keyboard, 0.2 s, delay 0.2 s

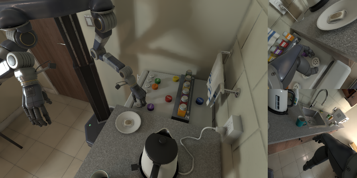R -415 489 371, 0 100 0, 32 0 -95, 96, tips 15 -12 123, 21 106 124, 4 106 125, -13 107 122, -28 104 102. L -20 764 620, 0 100 0, -71 0 71, 45, tips 15 -17 124, 24 -77 125, 7 -77 125, -10 -40 66, -21 -39 60. Base. Camera 791, -5 71 71, 100 7 0

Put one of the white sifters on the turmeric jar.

L> a1 f3 s1 x24 thumb 0 -2 0 index 0 4 0 middle 0 4 0
